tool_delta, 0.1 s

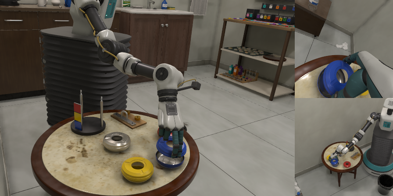R 110 448 715, -1 100 8, 18 8 -98, 91, tips 15 -6 124, 24 100 126, 6 101 125, -10 42 56, -22 41 51. Base. Camera 1030, 2 38 93, 100 -6 0

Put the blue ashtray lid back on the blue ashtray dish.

R500501509500500500485t501523502i499489502m500489500r500500500l500500500
